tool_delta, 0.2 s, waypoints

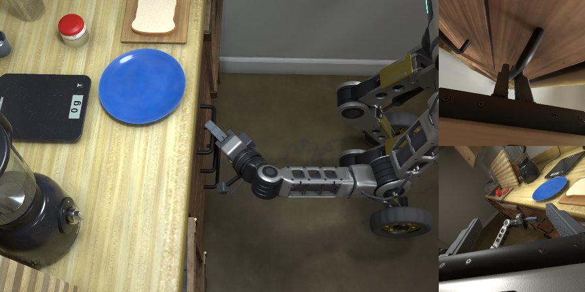R 101 890 930, -53 7 -85, -76 41 51, 110. L -77 1200 606, -60 21 77, -31 -95 2, 11. Camera 1241, -4 91 42, 100 5 0

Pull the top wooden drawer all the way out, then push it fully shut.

R500501500 L501503502500501499516
